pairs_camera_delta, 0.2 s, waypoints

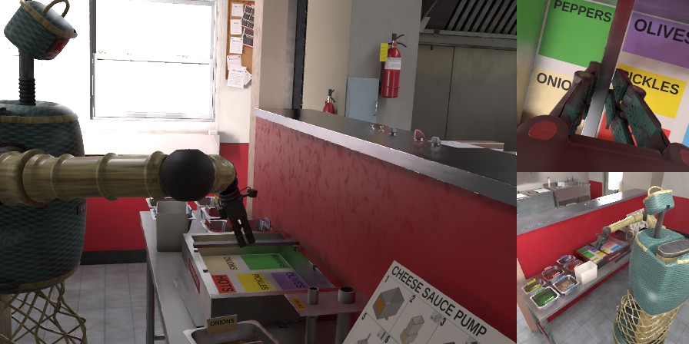R -41 203 1800, 28 87 41, 24 35 -91, 19. Camera 630, 4 -98 -17

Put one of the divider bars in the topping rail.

position x=-1 y=+7 z=+1 grip=-19
